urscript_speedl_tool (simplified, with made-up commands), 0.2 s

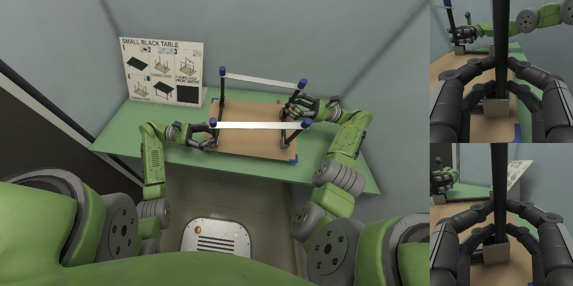R 314 408 471, -94 -3 33, 33 -21 92, 10, tips 19 -14 145, 18 12 146, -18 11 146, -18 -15 146. L -6 450 329, 99 -1 -13, -12 21 -97, 10, tips 19 13 146, 18 -14 146, -18 -13 146, -18 14 146. Base. Camera 556, 0 83 56, 100 0 0

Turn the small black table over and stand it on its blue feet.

right: speedl(in_tool([0.144, 0.024, 0.053, 0.05, 0.13, -0.69]), a=5)
right: rq_move(255)
right: set_thumb([0.000, 0.000, 0.000])
right: set_index([0.000, 0.000, 0.000])
right: set_middle([0.000, 0.000, 0.000])
right: set_ring([0.000, 0.000, 0.000])
left: speedl(in_tool([0.006, -0.039, -0.042, -0.03, -0.03, 0.74]), a=5)
left: rq_move(255)
left: set_thumb([0.000, 0.000, 0.000])
left: set_index([0.000, 0.000, 0.000])
left: set_middle([0.000, 0.000, 0.000])
left: set_ring([0.000, 0.000, 0.000])
set_base([0.000, 0.000, 0.00])
